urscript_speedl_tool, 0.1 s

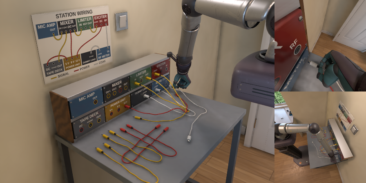R 196 567 1288, -44 90 2, 64 30 71, 0, tips 17 39 106, 19 51 108, 7 45 63, -10 43 56, -22 42 51. Base. Camera 594, -1 41 91, 100 3 0

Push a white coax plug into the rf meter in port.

speedl(in_tool([0.000, 0.000, 0.000, 0.00, 0.00, 0.00]), a=5)
rq_move(255)
set_thumb([0.000, -0.050, 0.030])
set_index([-0.010, 0.030, 0.030])
set_middle([0.000, 0.000, 0.000])
set_ring([0.000, 0.010, -0.010])
set_little([0.000, 0.000, 0.000])
set_base([0.000, 0.000, 0.00])
